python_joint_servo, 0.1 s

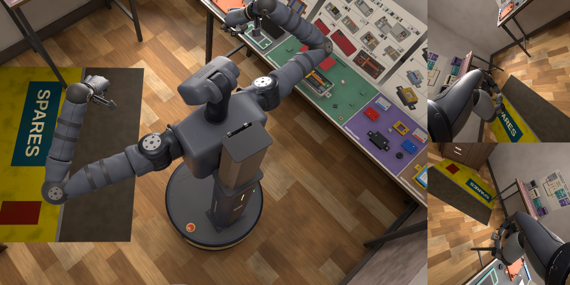R joints 60 79 -19 129 103 -88 -3, 384 -291 997, 14 -12 -98, 65 76 0, 6, tips 17 31 107, 18 60 108, 7 44 66, -10 42 59, -22 41 54. L joints 74 86 -41 131 104 -78 -5, 386 287 977, 14 11 -98, -64 77 0, 0, tips 18 -35 107, 19 -55 108, 6 -44 67, -10 -41 60, -22 -40 55. Torso joints 525. Base. Camera -401 333 2164, 32 -24 -92, -52 -85 4
right.servo_j([1.046, 1.378, -0.331, 2.244, 1.804, -1.542, -0.045])
right.gripper.move(0.006)
right.move_thumb(0.017, 0.031, 0.107)
right.move_index(0.018, 0.060, 0.108)
right.move_middle(0.007, 0.044, 0.066)
right.move_ring(-0.010, 0.042, 0.059)
right.move_little(-0.022, 0.041, 0.054)
left.servo_j([1.296, 1.496, -0.710, 2.280, 1.822, -1.365, -0.084])
left.gripper.move(0.000)
left.move_thumb(0.018, -0.035, 0.107)
left.move_index(0.019, -0.055, 0.108)
left.move_middle(0.006, -0.044, 0.067)
left.move_ring(-0.010, -0.041, 0.060)
left.move_little(-0.022, -0.040, 0.055)
torso.move(0.525)
base.move(0.000, 0.000, 0.000)

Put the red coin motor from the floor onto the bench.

right.servo_j([1.042, 1.384, -0.328, 2.247, 1.808, -1.539, -0.046])
right.gripper.move(0.003)
right.move_thumb(0.017, 0.033, 0.105)
right.move_index(0.019, 0.057, 0.106)
right.move_ring(-0.010, 0.041, 0.059)
right.move_little(-0.021, 0.040, 0.054)
left.servo_j([1.297, 1.497, -0.709, 2.281, 1.823, -1.365, -0.083])
left.move_thumb(0.018, -0.038, 0.105)
left.move_index(0.019, -0.053, 0.107)
left.move_little(-0.021, -0.040, 0.055)
base.move(0.000, 0.000, -0.126)
